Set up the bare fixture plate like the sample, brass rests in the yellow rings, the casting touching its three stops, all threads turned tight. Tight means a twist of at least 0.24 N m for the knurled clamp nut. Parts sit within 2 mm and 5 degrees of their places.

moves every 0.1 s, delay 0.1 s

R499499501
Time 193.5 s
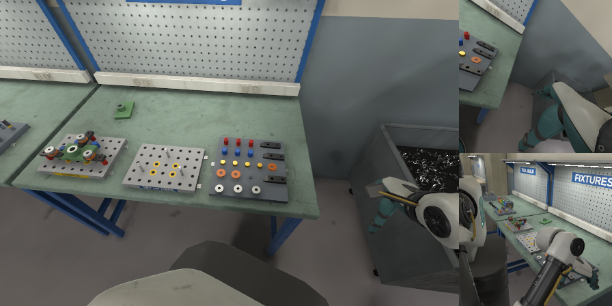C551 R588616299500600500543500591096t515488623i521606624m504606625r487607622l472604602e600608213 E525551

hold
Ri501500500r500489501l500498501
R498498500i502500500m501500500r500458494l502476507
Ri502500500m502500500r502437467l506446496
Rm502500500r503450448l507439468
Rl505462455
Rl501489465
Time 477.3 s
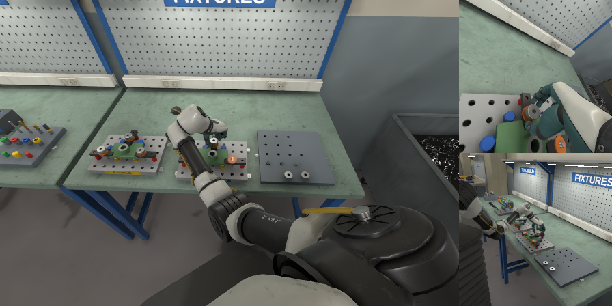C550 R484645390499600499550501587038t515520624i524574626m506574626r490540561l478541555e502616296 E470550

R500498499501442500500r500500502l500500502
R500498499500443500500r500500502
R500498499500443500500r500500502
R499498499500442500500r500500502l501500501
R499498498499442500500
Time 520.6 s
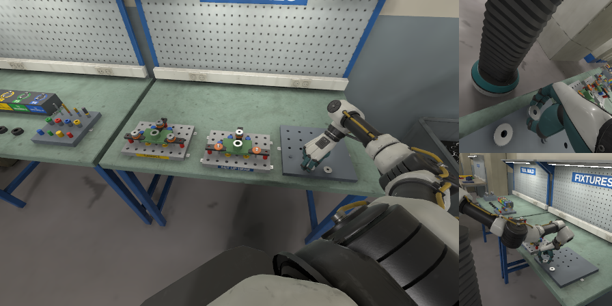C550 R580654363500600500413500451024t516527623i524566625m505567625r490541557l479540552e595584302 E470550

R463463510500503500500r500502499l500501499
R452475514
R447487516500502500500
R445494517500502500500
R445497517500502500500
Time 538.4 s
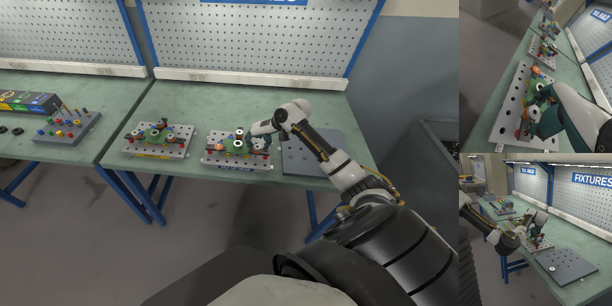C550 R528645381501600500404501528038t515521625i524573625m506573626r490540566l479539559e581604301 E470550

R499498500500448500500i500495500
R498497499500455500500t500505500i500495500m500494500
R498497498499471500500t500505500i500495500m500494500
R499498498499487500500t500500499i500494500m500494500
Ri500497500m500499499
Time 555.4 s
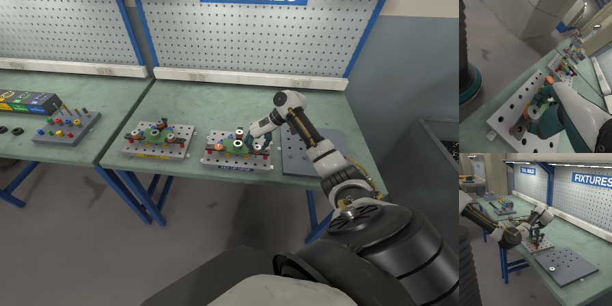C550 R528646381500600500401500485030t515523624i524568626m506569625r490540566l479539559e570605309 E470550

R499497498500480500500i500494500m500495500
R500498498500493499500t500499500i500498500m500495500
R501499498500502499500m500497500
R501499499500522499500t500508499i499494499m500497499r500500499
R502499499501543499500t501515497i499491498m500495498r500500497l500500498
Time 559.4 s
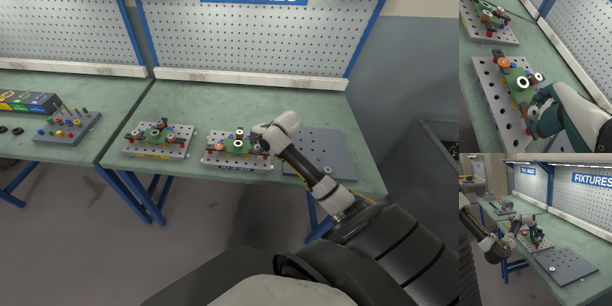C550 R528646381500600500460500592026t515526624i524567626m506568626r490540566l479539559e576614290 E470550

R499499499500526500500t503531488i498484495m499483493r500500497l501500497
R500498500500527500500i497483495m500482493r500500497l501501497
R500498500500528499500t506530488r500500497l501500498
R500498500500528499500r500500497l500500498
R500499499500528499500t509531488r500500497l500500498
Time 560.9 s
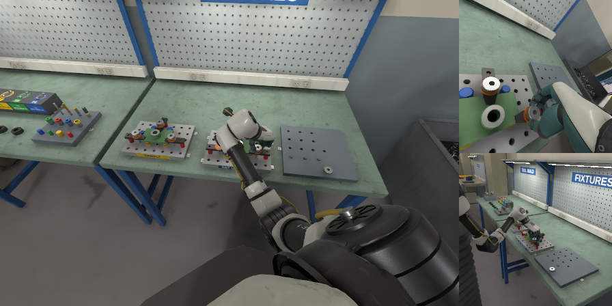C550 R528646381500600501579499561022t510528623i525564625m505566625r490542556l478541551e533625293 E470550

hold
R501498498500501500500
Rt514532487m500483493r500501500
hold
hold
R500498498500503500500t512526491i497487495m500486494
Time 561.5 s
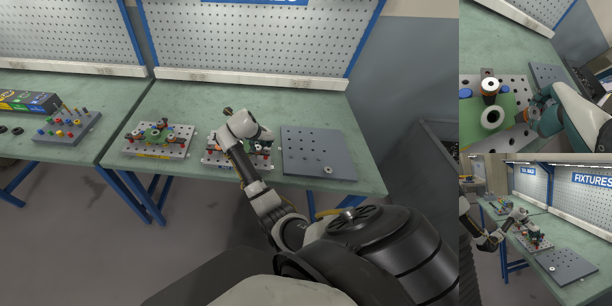C550 R528646381500600500580500560022t512528623i525564625m506566625r490543556l478541551e532625294 E470550

Rt505510498i498495499m500495498
R500499498500486500500t500499500i500501500m500501500
R500499498499465500500t500497500i500503500m499503500
R501499498500453500500t500496500i500505500m499504500
R500498499500450500500t501493500i499508500m500507500r500500503l501498502
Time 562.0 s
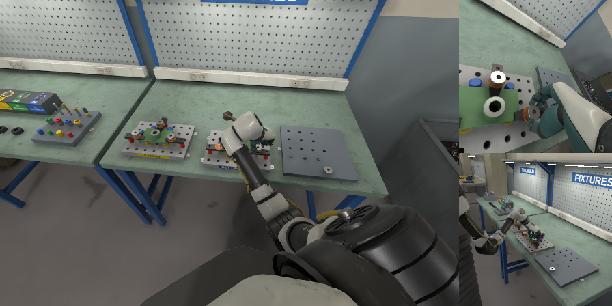C550 R529646381500600500560500580028t512525624i526567625m506569625r490543556l478541551e537627291 E470550

R499498500500449501500t502495500m500504500r500498506l500498505
R498497500500452501500t503505501i499495500m501495500r500497509l501498508
R498497499501466501500t502506501i499495500m501495500r500498507
R498497498501481501500i499494500m500495500
Rt501501500i499494500m500495500l500500501
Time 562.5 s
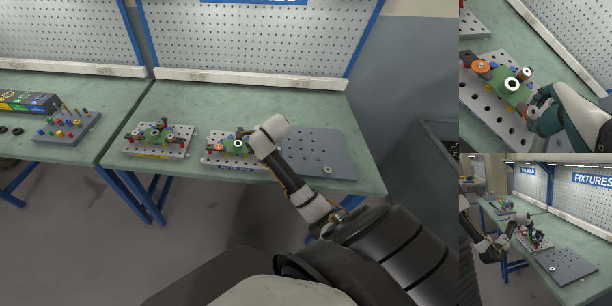C550 R528646381500600500492500600029t514525625i524568626m507569625r490540565l479539559e563622288 E470550

Ri500499500m500495500
R498499499500499500500t501508498i499496499m500497499
R498499499500501500500t502522494i499490497m500492496r500500498l500501498
R498498499500511500500t504533488i498484495m499486493r500500497l501500497
R498498499500522500500t504534486i498483494m499485493l501501497
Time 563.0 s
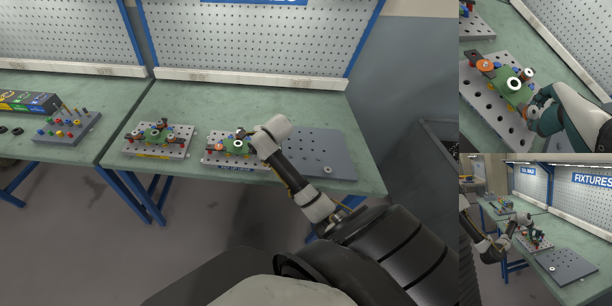C550 R528646381500600500490500600024t514527624i524567626m506566625r490540565l478539558e566621288 E470550

R498498500500529500500i497482494m499484494r500500497l501501497
R498498500500530500500t508532487i497482494m500484494r500500497
R499498500500530500500t512532487l500500498
R500498500500530499500m500483493r500501497l500500498
R501498499500530499500
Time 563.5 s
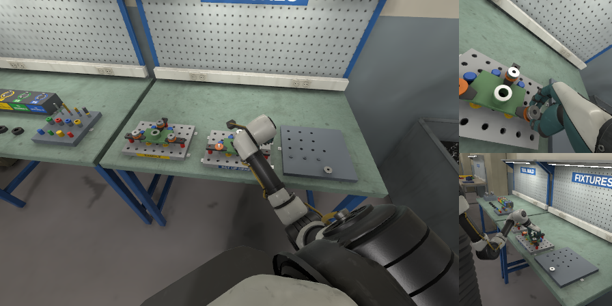C550 R528646381499600500538500592021t507529623i525564625m507567625r490540560l479540554e549627288 E470550

R501498499500530499500t516533487i496485495m498482492r500501497l500501498
R501498498500530499500
R499498499500528500500t518533486m499484493r500501498l500501498
R498498500500519500500t519533486i496483493m500488494
Ri496481493m500491496r500501499l500501499
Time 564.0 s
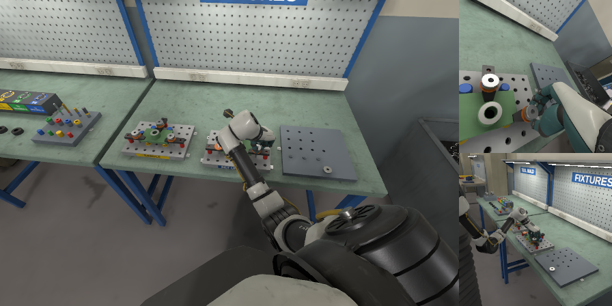C550 R529646381500600500578500562017t507531623i524565626m505560623r490542557l478541552e534626293 E470550

R496497502
hold
Rt519531486i497479492
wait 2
Rt519531487m501494498
hold
Rt520531486i495478492
hold
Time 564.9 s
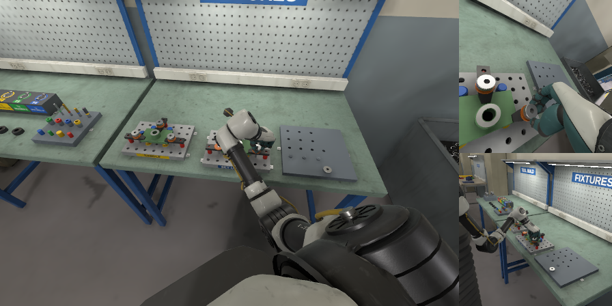C550 R529646380501600500580499560016t509532623i525566626m506559623r490542556l478542551e532626294 E470550

hold
hold
hold
R495498504501503501500t517527489i498481493m500495498
R495498504501502501500t508512497i499492498m500498499
R495498504500486501500t500499500i500501500m500501500
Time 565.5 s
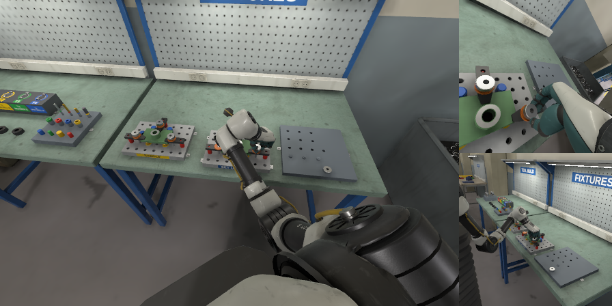C550 R529646380501600500582499558017t509532623i523567626m506560623r490542556l478542551e532625294 E470550

R496498504500467501500t501497500i500503500m500502500
R496498503500456501500t501496500i500504500m500504500
R496498502500453501500t504490500i500509499m501510500r500499502l501498502
R497498500500452501500t506490501i500505500m501511501r500498506l500499503
R498498499501455501500t507498501i501495500m501504501r500498509l501498508
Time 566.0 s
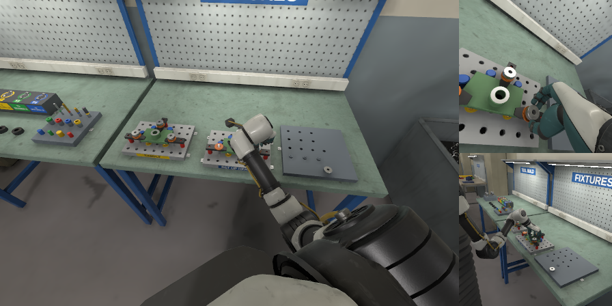C550 R528646381500600499533500594034t510523623i523575625m506569624r490542558l478541552e546627289 E470550

R499498498501469501500t504500501i501496500m500502501
R499498498500483500500t501502500i501494499m500501500
Ri500494500
R499499500500498500500i500495500m500501500
Ri500499500
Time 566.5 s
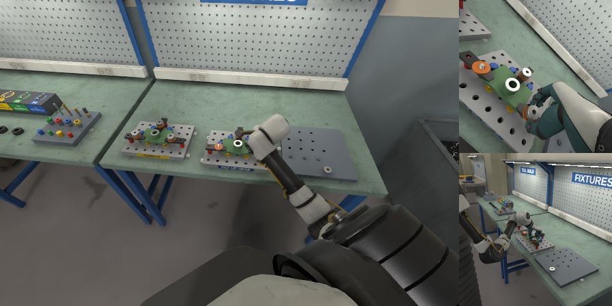C550 R528646381500600500495500600034t515522624i524568626m506574625r490540566l479539559e563623288 E470550

R500499499500501500500t501512498i499496499m500495499r500500499l500500499
R499499499500508500500t502524494i498490497m499488497r500500497l500500497
R498499499500515500500t503532489i498485495m499485495
R498498500500519500500t503525491i498486495m500491497r500500497l501500497
R498498500500520500500t504522492m500493497r500500497l501501498
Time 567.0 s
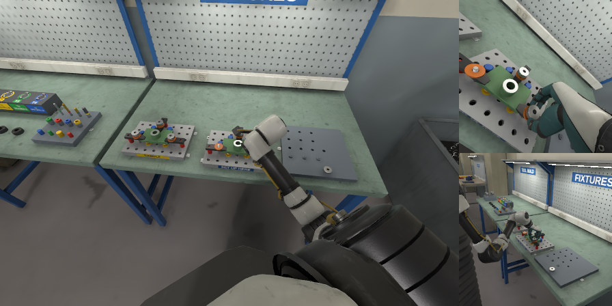C550 R528646381500600500508500600023t513528623i524566625m506568624r490540563l479539556e559624288 E470550

R499498500500520500500t505519494i498489497m500494498l501501498
R499498500500520499500t507522492i498488496m500492497r500500497l500500498
R500498500500520499500t509525491i497487496m500490497l500500498
R499498500500520499500t510527490i497486495m499489496r500501497l500500498
R500498500500520500500t512527490m499489496l500501498
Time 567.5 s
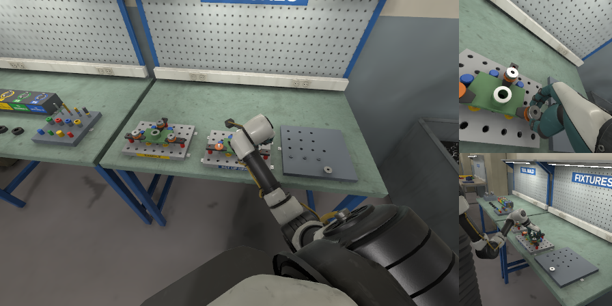C550 R528646381500600500542500591023t509529623i524564625m507568624r490540559l479540553e546627289 E470550

R500498500500520500500
R501498500500521500500t515527490i497488496r499501499
R501498500500521499500
R503498499500521499500
R503498497500519499500t501526490i498486496m499482494r500501499l500501499
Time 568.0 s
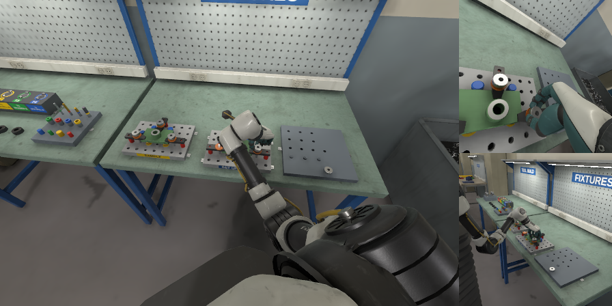C550 R527646382499600500570500571014t522535622i523560624m506569624r490541557l479541552e536626292 E470550

R504497495500512499500t495518493i498487496m499480493
Rt494512495m500485495r500501499
R502498493499502500500t494515493i498489496m500484494
Ri498488496
Rt494516492m499483493r500501500
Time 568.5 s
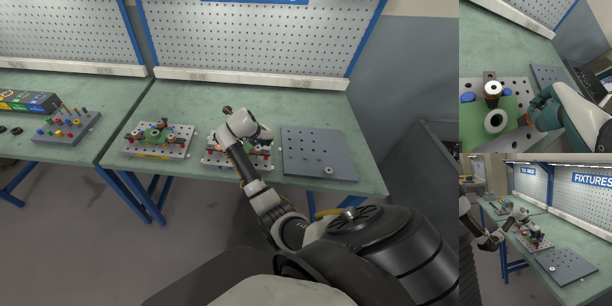C550 R528646382499600501580500560000t525546619i523556624m506565625r490542556l478542551e532625293 E470550

Ri498487495
Rt494516492i498486494m499482493
Rt494516492i497486494
R501500492499500499500
Rt493517492i496486494m498482492
Ri497485494m498481492
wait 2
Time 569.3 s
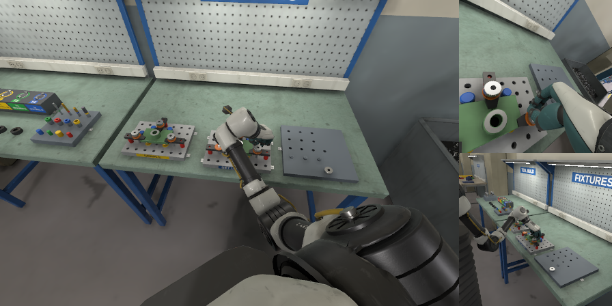C550 R528645382500600502580499560000t526548619i524556625m506565626r490543556l478542551e532625293 E470550

Rt495515493i497485494m500481492
Rt494502499i498495497m500490495r500498502l500499501
Rt491483504i501510500m500502498r500499503l501498506
Rt489471505i500517500m499509499r500499506l501497507
Rt488468506i500515501m499509500r500499505l501498507
Rt487465505
Rt485475501m500502500r500500502
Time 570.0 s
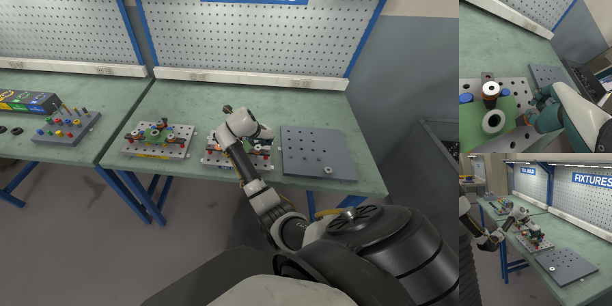C550 R528645382500600501580499560025t524531623i524571625m506572625r490541562l479539558e532625294 E470550

Rt495496500i500501500r500500502
Rt500506500r500500502
Rt503509500
Rr500499501
R500498497r500499501
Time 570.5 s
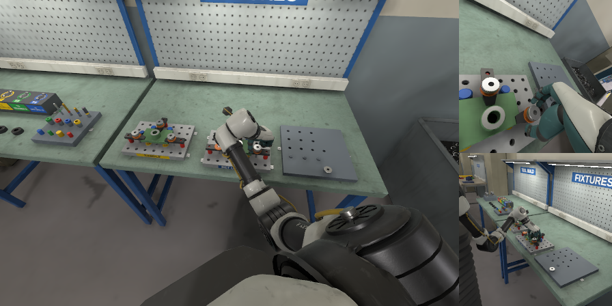C550 R528646382500600500580500560042t514517624i524574626m506574625r490541565l479539559e532625294 E470550

R501498497t501501500
R501498497
hold
hold
hold
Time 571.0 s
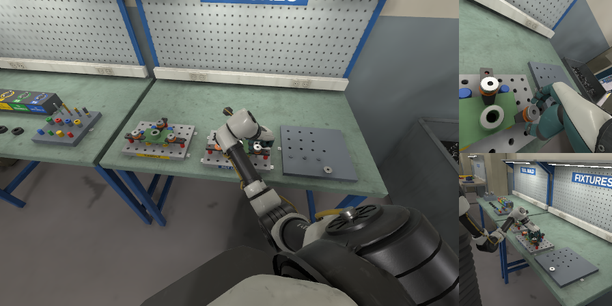C550 R528646381500600500580500560040t515519624i524574626m506574625r490540566l479539559e532625294 E470550

hold
R500498499500498500500t500501500i500499500m500499500
R500498499500485500500t500503500i500498500
R500499499500470500500t500508499i500496499m500497499r500501498l500501498
R500499498500462500500t500501500i500501500m500500501r500500501l500501500
R500498498500460500500t500498500i500502500r500500501l500500501
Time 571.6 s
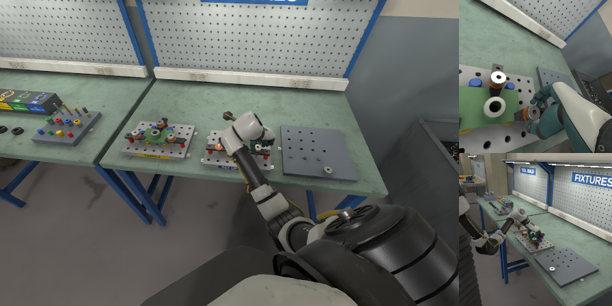C550 R529646381500600500561500580033t515524624i524571625m506572625r490540565l479539558e537627291 E470550

R500497499500461500500i500502500
R499498499500463500500t500504500i500495500m500494500
R499498499501473501500t500504500i500495500
R499498499500486501500t500504500i500495500m500494499
R499498499500494501500t500504500i500495500m500494499
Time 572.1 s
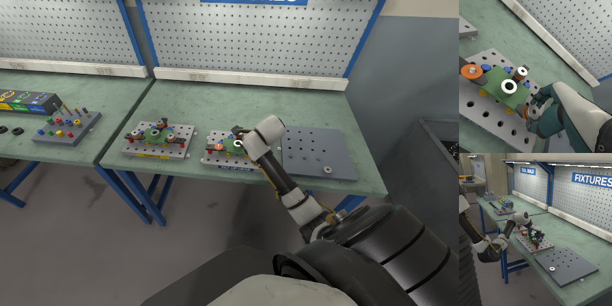C550 R528646381500600500506500600029t515525624i524569625m506568626r490540566l479539560e558625288 E470550

Ri500499500m500499500
Rt500499500i500499500
R499499499500502500500t501512497i499493498m500493497r500500498l500500498
R499499499500508500500t502524492i498487496m500487494r500500497
R498499499500515500500t503532487i498483494m499483492l501500497
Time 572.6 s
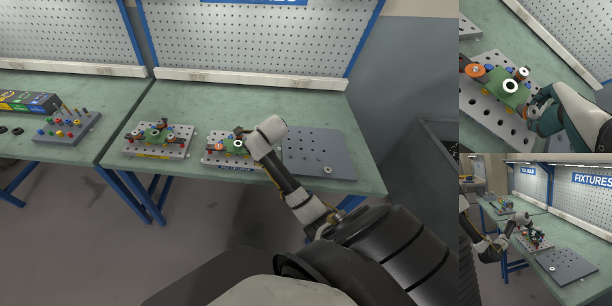C550 R528646381500600500505500600025t515527624i524567625m506567625r490540565l479539559e560624288 E470550

R498498500500519500500t503527490i498485495m499486494r500500497l501501497
R499498500500520499500t504523492i498488496m500487495r500500497
R499498500500520499500t507526490i497487496m500486494r500500497l500500498
R499498499500519499500t509530488i497486495m500484493r500500497l500500498
R500498499500512500500t511530488l500500498
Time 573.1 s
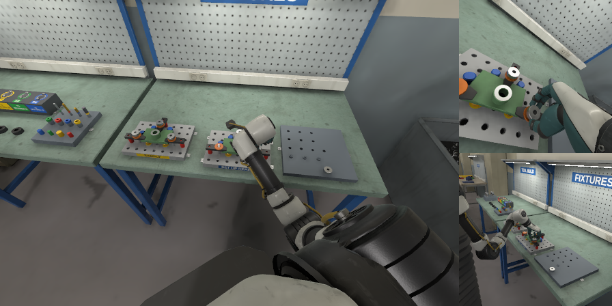C550 R528646381500600500537500593022t509528623i524565625m506567625r490540561l479540555e548627288 E470550

R500498499500505500500r500501497l500501498
Rt514530488i497487496m499483493l500501498
hold
Rt515530488r499501499l500501498
hold
Rt516530488i497486495r499501499
hold
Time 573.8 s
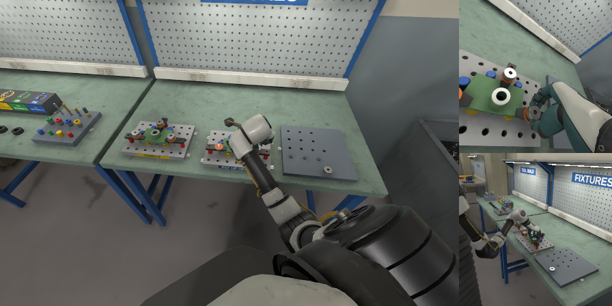C550 R528646381500600500543500590022t510528623i525564625m506567625r490542556l478541551e545627289 E470550

Rt517531487r500501499
hold
hold
R500498499500509500500
R500498499500515500500
R500498499500513500500
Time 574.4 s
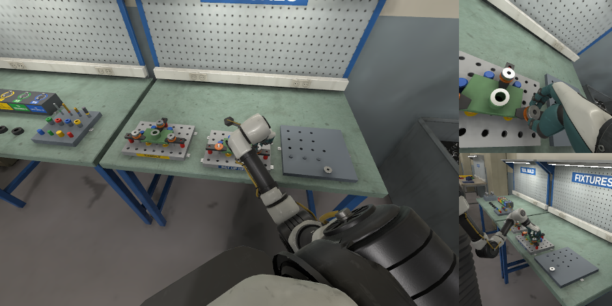C550 R528646381500600500549500587023t512528624i525565625m506567625r490542556l478542551e544627289 E470550

hold
hold
R501498498500501499500t501526489m499482492r500501500
Rt490516493i498489496m500485494
Rt489511496i498487496m500483494
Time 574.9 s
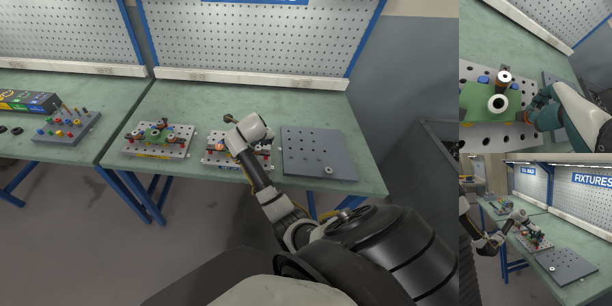C550 R528646381500600500556500583000t530548617i523559623m505563624r490543556l478542551e541627289 E470550

hold
R501497494t490512496
Rt490512495m500483493
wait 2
R501498494499503500500t491507497i498491496m500486493l500500501
R501498494499505500500t489493502i499501499m501496497r500500503l501498502
R501497494500505500500t487476506i501512501m501508500r500496506l501498505
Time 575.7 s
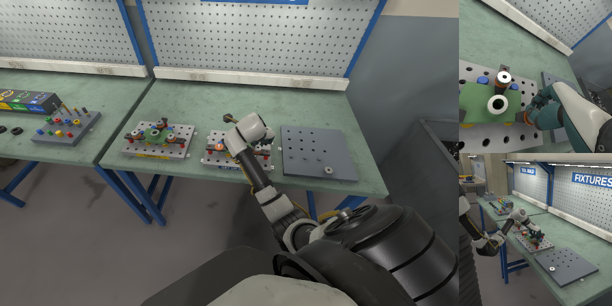C550 R528646381500600501557500582000t530548618i524558624m505563625r490543556l478542551e540627289 E470550

R501495493t487471506i501515501m501512500r500496507l501498507
R501488493t484467506i500515501m500512500r500498506l500499506
R503485496499497500500t483470503i499507500m500506500r500501503
R511483508499487500500t491488500i499502500m500501500r500500502
R520487518499477500500t499501500r500500501l500500501
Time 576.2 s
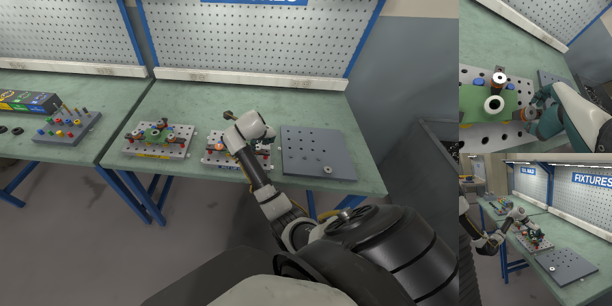C550 R529642381500600501560500580045t515515624i524575625m506576625r490540565l479539559e540626292 E470550

R529492523500470500500t502507500r500500501
R531495523501467500500
R533497522500466500500t502503500
R533497520500466500500
R535497518500466501500
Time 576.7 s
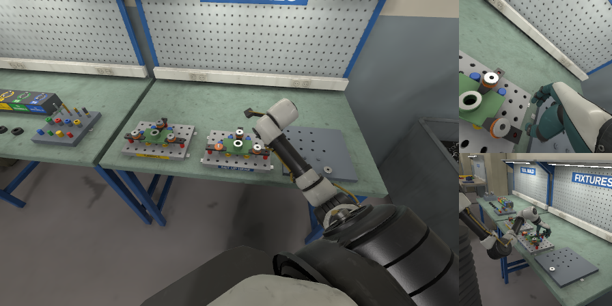C550 R542639391501600499514500599042t514518624i524575625m506575625r490540566l478539560e570614297 E470550

R535498516500467501500
R536498513501468501500
R536498509501469501500
R536497503501470501500
R535497498500471501500
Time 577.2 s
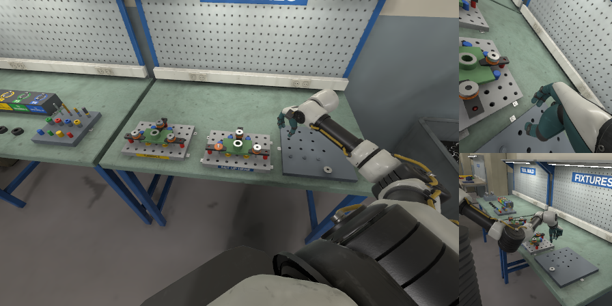C550 R561639399501600499457501590042t515518624i524575625m506575625r490540566l478539560e594589300 E470550

R535498491500470500500
R534498485500469500500
R533498478500467500500
R530497472500466501500
R527498467500465501500
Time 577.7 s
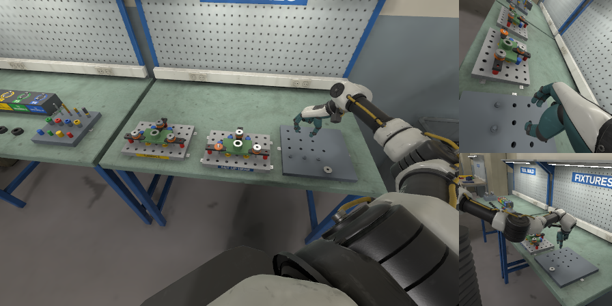C550 R579639394501600500417501556042t515518624i524575625m506575625r490540566l478539560e597577304 E470550

R524498464500466500500
R520498462500466500500
R517499460499466500500
R516500458499466500500
R515501458499466499500
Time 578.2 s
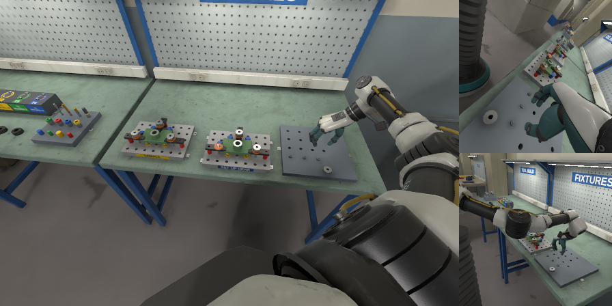C550 R591638377499600501400499499042t515518624i524575625m506575625r490540566l478539560e598574305 E470550

R512505462500469499500
R509513470499474500500
R505518480499482500500
R500517490
R499512496
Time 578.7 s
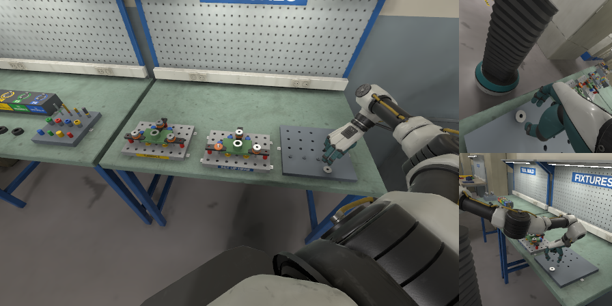C550 R598644362499600500412499453042t515518624i524575625m506575625r490540566l478539560e599574303 E470550

R498509498
R497506498
hold
hold
hold
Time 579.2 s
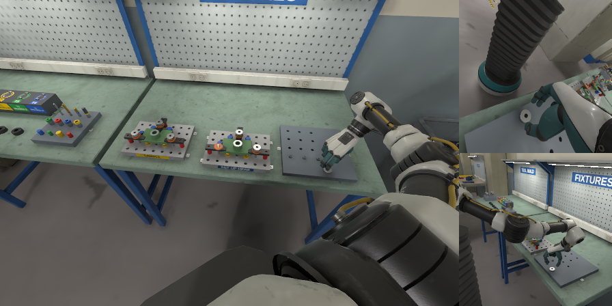C550 R598649361499600500413499451042t515518624i524575625m506575625r490540566l478539560e597579303 E470550

R499498498
R499499498
R499505498
R498511498
R498516498
R498517498t500504500i500496500m500496500
R498514498
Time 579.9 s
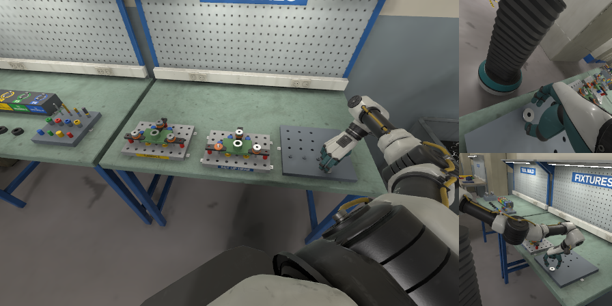C550 R598654362499600500413499452042t515518624i524575625m506575625r490540566l478539560e595583304 E470550

R498510498t500504500i500496500m500496500
R498504498t500501500i500501500m500499500
Rt500506499i500498500m500497499r500500499l501501499
Rt500502500i500499500m500499500r500501500l501500500
Rt500507499i500496500m500497500r500500498l500500498
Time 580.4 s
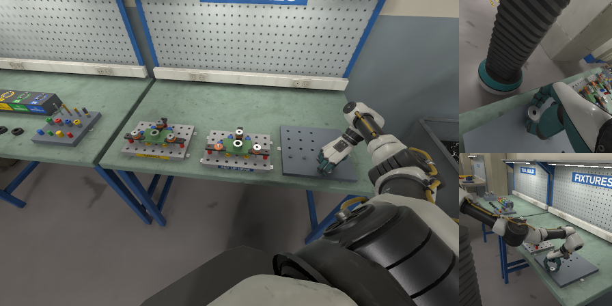C550 R598659361499600500413499451033t515523624i524572625m506571625r490540566l479539559e591587306 E470550

Rt501511498i499494499m500494499r500500497l500500497
Rt501515497i499492499m500492498
Rt501513497r500500497l501501497
Rt501514496i500492498m500491497r500500497
Rt501515496l501501498
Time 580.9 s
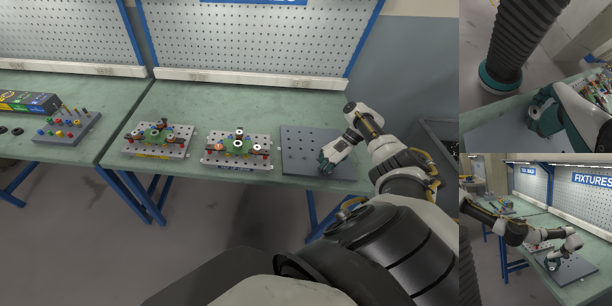C550 R598659361499600500413499451025t516528624i523567625m506568625r490540562l479539556e591587306 E470550

Rr500500497l500500498
Rl500500498
hold
Rr500501498l500501498
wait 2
R497498497r499501499l500501499
